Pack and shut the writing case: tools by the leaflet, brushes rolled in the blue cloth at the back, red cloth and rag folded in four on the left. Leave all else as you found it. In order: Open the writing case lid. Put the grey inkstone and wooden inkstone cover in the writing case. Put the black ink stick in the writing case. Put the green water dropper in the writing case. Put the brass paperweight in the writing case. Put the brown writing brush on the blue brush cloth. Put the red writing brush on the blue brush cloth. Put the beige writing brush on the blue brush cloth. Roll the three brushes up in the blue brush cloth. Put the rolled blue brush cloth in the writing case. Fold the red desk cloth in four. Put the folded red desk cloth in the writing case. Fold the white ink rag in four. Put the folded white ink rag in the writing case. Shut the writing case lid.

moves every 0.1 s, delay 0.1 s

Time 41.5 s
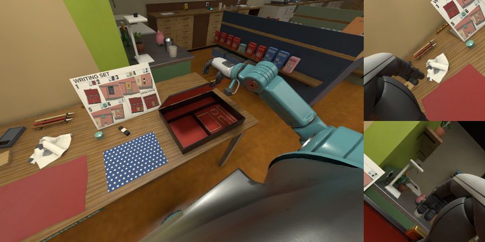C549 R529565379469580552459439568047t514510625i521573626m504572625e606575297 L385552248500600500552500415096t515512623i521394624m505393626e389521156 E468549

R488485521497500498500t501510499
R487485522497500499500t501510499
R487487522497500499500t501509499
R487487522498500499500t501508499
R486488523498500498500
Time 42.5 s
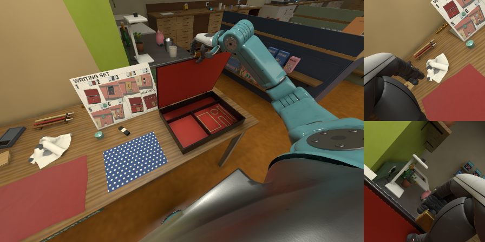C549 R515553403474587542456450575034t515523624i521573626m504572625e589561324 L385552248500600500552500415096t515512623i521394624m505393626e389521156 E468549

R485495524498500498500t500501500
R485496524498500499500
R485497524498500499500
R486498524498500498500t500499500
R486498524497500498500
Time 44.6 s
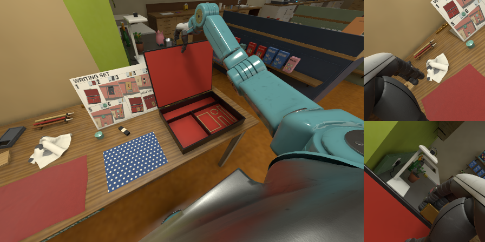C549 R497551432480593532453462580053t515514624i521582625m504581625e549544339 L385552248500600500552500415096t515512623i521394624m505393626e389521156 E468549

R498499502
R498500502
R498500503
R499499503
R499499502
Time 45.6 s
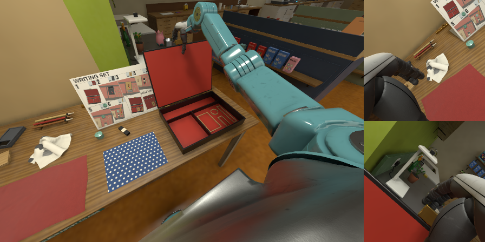C549 R496551434480593532453462580080t515499624i521595625m504594625e546541339 L385552248500600500552500415096t515512623i521394624m505393626e389521156 E468549

hold
R500491499
R500482499
R500473499
R502470497
R508471489
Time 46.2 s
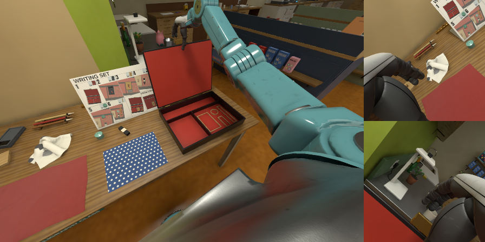C549 R496544434480593532453462580080t515499624i521595625m504594625e545536339 L385552248500600500552500415096t515512623i521394624m505393626e389521156 E468549

R514476481
R519484475
R522490471500500499500
R523495469
R524497469499499499500e535513495
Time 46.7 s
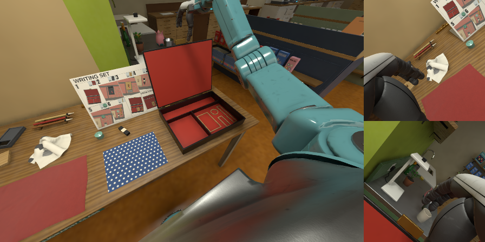C549 R504533424481593533453462580080t515499624i521595625m504594625e555540339 L385552248500600500552500415096t515512623i521394624m505393626e389521156 E468549

R525500470497499499500e533509494
R525503471495500498500e530506493
R524508472494500497500
R524512474494500497500
R525516476494500497500
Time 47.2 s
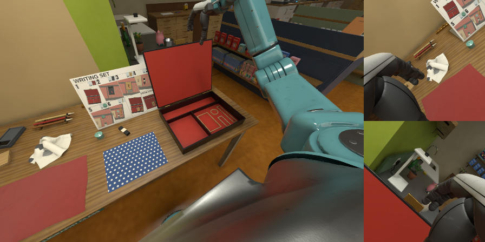C549 R516534408484594528452467581080t515499624i521595625m504594625e572545336 L385552248500600500552500415096t515512623i521394624m505393626e389521156 E468549

R524519477494499496500
R523522479494499496500
R523523480494500497500
R523524480494500497500
R523524481494500497500
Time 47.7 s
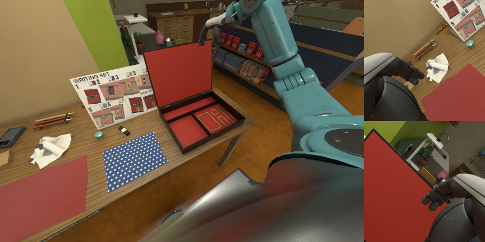C549 R529544395490598519450478584080t515499624i521595625m504594625e587549329 L385552248500600500552500415096t515512623i521394624m505393626e389521156 E468549

R523524482494500497500
R523524482494500497500
R524524482494500497500
R525524483494500497500
R524523484494500497500e523491478
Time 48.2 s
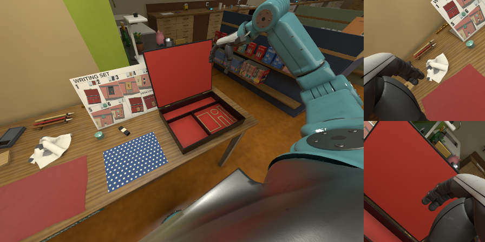C549 R542557385495599509449490585080t515499624i521595625m504594625e603548318 L385552248500600500552500415096t515512623i521394624m505393626e389521156 E468549

R522522485494500496500e513507484
R523524486494500496500e505525487
R526525487494500496500
R527526487494500496500
R527526487494500496500e503523485
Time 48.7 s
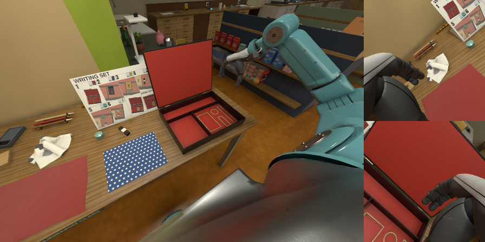C549 R555569377501600499448501586080t515499624i521595625m504594625e609554309 L385552248500600500552500415096t515512623i521394624m505393626e389521156 E468549

R524524489495500497500e504516486
R522522491495500497500
R518518493496500497500
R514514495497500497500
R508509497498500498500
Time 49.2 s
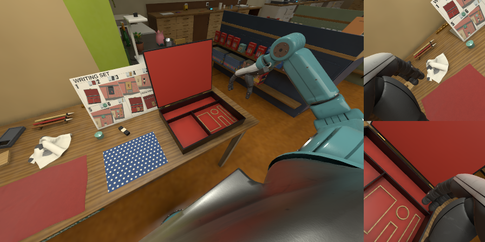C549 R567581371506599490449512585080t515499624i521595625m504594625e610563302 L385552248500600500552500415096t515512623i521394624m505393626e389521156 E468549

hold
hold
hold
E505499
E524495
E553489
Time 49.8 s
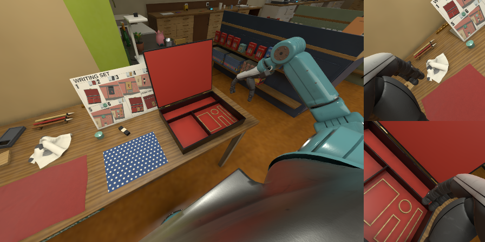C549 R570583370508599488449514585080t515499624i521595625m504594625e611564300 L385552248500600500552500414096t515512623i521394624m505393626e389521156 E469549

E587482
E616476
E635472
E643470
E637471
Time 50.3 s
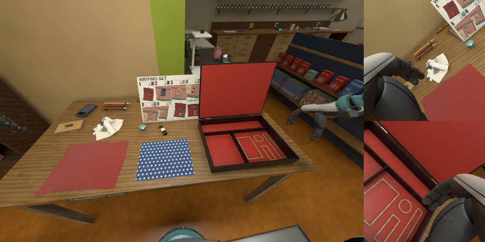C543 R624585322502599486493514599080t515499624i521595625m504594625e629566241 L404554297500600500508500400096t515512623i521394624m505393626e367523213 E495543

E619475
E589481
E553489
hold
hold
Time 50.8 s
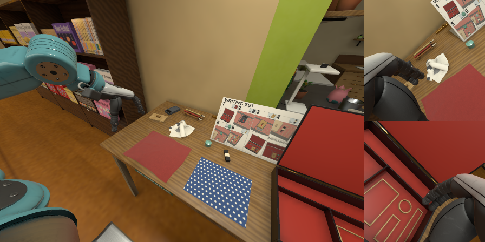C536 R654588234493599487550514586080t515499624i521595625m504594625e613569165 L457556337500600500450500413096t515512623i521394624m505393626e379525289 E530536

hold
hold
hold
hold
R495497507501498500500t500498500i500502500m500503500
R489494515501496500500t500493500i500507500m500508500
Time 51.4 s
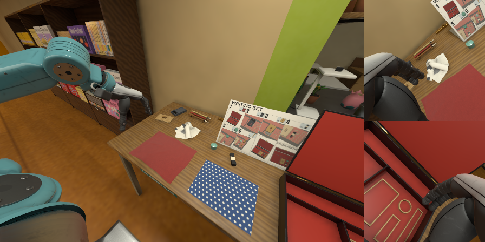C536 R653588230493599488552514584081t515499624i521595625m504594625e610569162 L461556339500600500447500415096t515512623i521394624m505393626e381525293 E531536

R484491522501494500500
R481490526502493500500
R479489530503491499500
R477488532503491499500
R476488533503491500500
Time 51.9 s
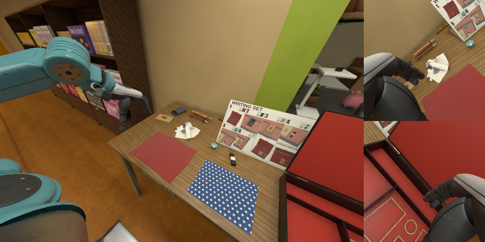C536 R644583243496599490541511591095t515492624i521602625m504602625e614563164 L461556339500600500447500415096t515512623i521394624m505393626e381525293 E531536

R476488533502491500500
R477488531502491500500e511480515
R479488530503491500500
R478488532504491500500
R477488533503491500500
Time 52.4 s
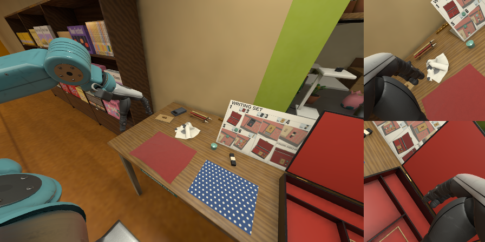C536 R632577260498600493526507596095t515492624i521602625m504602625e620554172 L461557339500600500447500415096t515512623i521394624m505393626e381525293 E531536

R476487533502490500500
R476487533502490500500
R477488532503491499500
R477488532503491499500
R478489530502491500500
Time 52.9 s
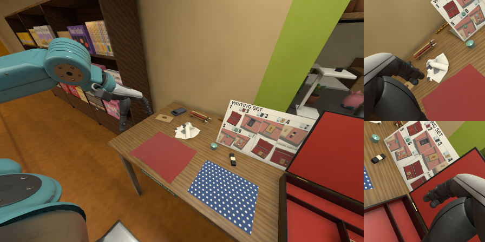C536 R620570277499600497509503600095t515492624i521602625m504602625e623562194 L461557339500600500447500415096t515512623i521394624m505393626e381525293 E531536

R480490527502492500500
R484492521502494500500
R488494516502495500500
R494497509
hold
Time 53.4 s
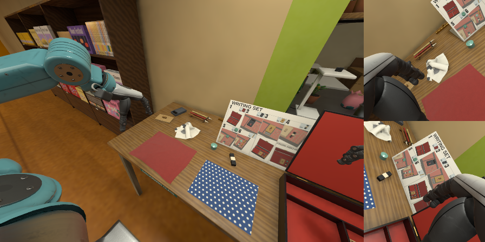C536 R611566289500600500496500600095t515492624i521602625m504602625e622562209 L461557339500600500447500415096t515512623i521394624m505393626e381525293 E531536

R500500500
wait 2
B502502502
B506508504
B511514508
B517521511
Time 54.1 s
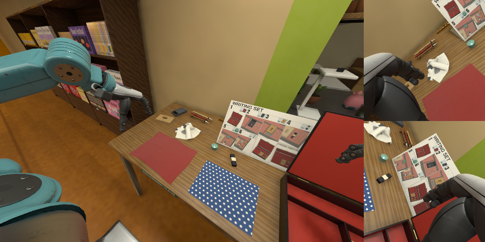C536 R611566290499600501496499600095t515492624i521602625m504602625e622562211 L461556339500600500447500415096t515512623i521394624m505393626e381525293 E531536

R499500502 B522527515
B526532518
B529536520
B532541523
B535545525
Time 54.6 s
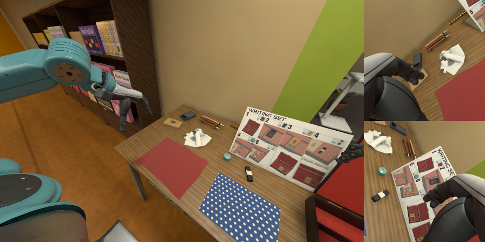C536 R611566290499600500496500600095t515492624i521602625m504602625e622562210 L461556339500600500447500415096t515512623i521394624m505393626e381525293 E531536

B538548527
B540551528
B542554530
B543555530
B543555531
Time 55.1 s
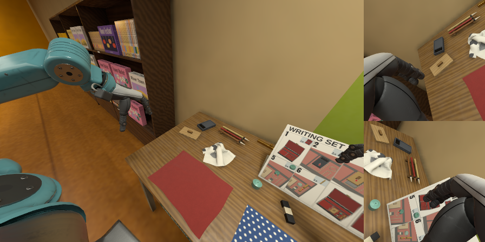C536 R611566290499600500496500600095t515492624i521602625m504602625e622562210 L461556339500600500447500415096t515512623i521394624m505393626e381525293 E531536

B543555531
B543554530
B541553529
B539551528
B537548527
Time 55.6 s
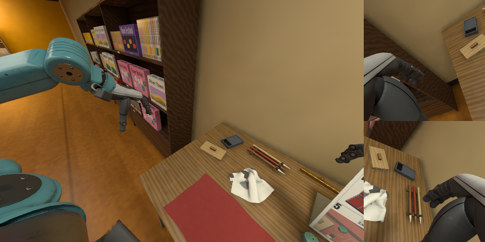C536 R611566290499600500496500600095t515492624i521602625m504602625e622562210 L461557339500600500447500415096t515512623i521394624m505393626e381525292 E531536

B535544525
B532539522
B528535519
B524530517
B520524514
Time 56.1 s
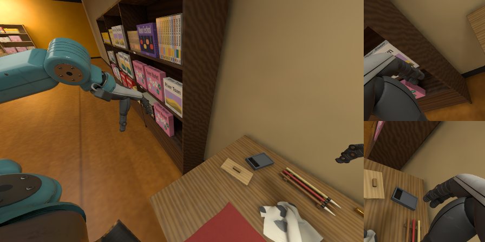C536 R611566290500600500496500600095t515492624i521602625m504602625e622562210 L461557339500600500447500415096t515512623i521394624m505393626e381525292 E531536

B515519511
B510513507
B506507503
hold
hold
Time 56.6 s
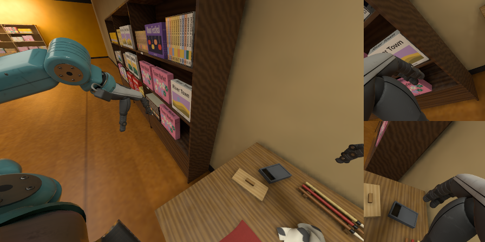C536 R611566290500600500496500600095t515492624i521602625m504602625e622562210 L461557339500600500447500415096t515512623i521394624m505393626e381525292 E531536

hold
hold
hold
hold
hold
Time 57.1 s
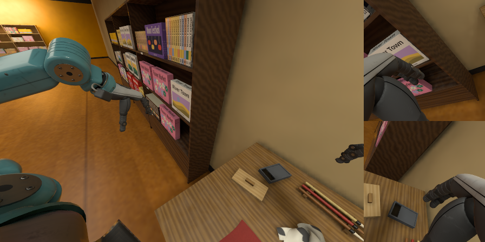C536 R611566290500600500496500600095t515492624i521602625m504602625e622562210 L461557339500600500447500415096t515512623i521394624m505393626e381525293 E531536

hold
R500505500e501505500 L500505501e500501498
R500513501e502512501 L500513501e501503496
R501521501e503520501 L501520500e501507494
R501526501e503524501 L501525501e501509493
R500527500e503525500 L500527501e501510493
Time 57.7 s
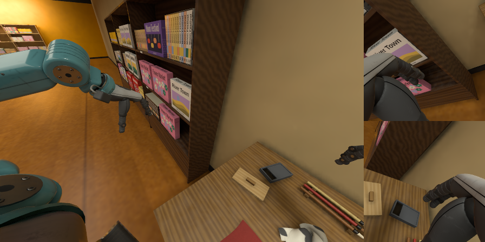C536 R610566289500600500496500600095t515492624i521602625m504602625e622562209 L460557338500600500447500415096t515512623i521394624m505393626e380522290 E531536

R500523500e503522500 L500523500499500500500e502511494
R500521500e504521501 L500521500e502512495
R500521500e504521502 L500521500500500500500e502513494
R500520500e504520502 L500520500e502514493
R500519500e505520502 L500520499e502514493
